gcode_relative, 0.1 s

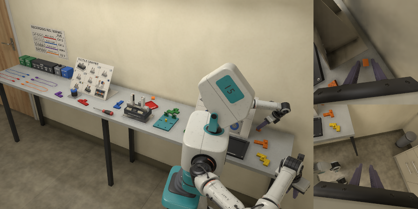R 456 -132 211, 26 36 -90, 81 -58 0, 27. L 389 641 38, -41 28 -87, 57 82 0, 43. Base. Camera 81 -1126 1178, -23 83 -51, 96 27 2

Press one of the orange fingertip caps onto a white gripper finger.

T2 G91 G1 X-2.1 Y1.2 Z-6.6
